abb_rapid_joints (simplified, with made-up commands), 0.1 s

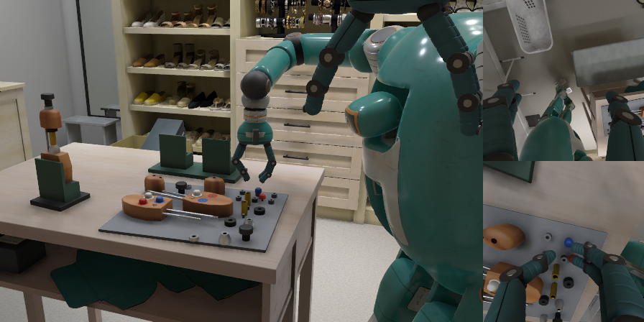R joints 69 77 -70 126 80 -77 -112, 357 -254 67, 0 1 -100, -100 4 0, 23, tips 0 -21 145, 12 19 146, -12 19 147. L joints 107 113 -67 111 -62 111 -7, 300 436 382, 0 0 -100, 82 -58 -1, 126, tips 0 75 145, 12 -74 147, -12 -74 147. Torso joints 475. Base. Camera 467 852 466, -6 -95 -31, -100 7 0
T_ROB_R: MoveAbsJ [69.0,76.7,-70.1,126.3,80.4,-77.3,-111.5], v10, fine, tool0;
T_ROB_R: g_MoveTo 22.5;
T_ROB_R: Set_thumb [0.0,-20.6,145.2];
T_ROB_R: Set_index [11.5,18.7,146.3];
T_ROB_R: Set_middle [-11.5,19.4,147.0];
T_ROB_L: MoveAbsJ [106.8,112.7,-67.1,111.0,-62.2,111.2,-7.1], v10, fine, tool0;
T_ROB_L: g_MoveTo 126.1;
T_ROB_L: Set_thumb [0.0,75.1,145.4];
T_ROB_L: Set_index [11.5,-74.0,146.6];
T_ROB_L: Set_middle [-11.5,-74.0,146.6];
Set_torso [474.8];
Set_base [0.0,0.0,0.0];

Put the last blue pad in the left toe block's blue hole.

T_ROB_R: MoveAbsJ [67.9,77.9,-70.4,127.7,79.8,-76.5,-113.0], v100, fine, tool0;
T_ROB_R: g_MoveTo 22.6;
T_ROB_R: Set_thumb [0.0,-21.0,145.4];
T_ROB_R: Set_index [11.5,19.1,146.4];
T_ROB_R: Set_middle [-11.5,18.9,146.9];
T_ROB_L: MoveAbsJ [106.8,112.7,-67.1,110.9,-62.3,111.2,-7.1], v10, fine, tool0;
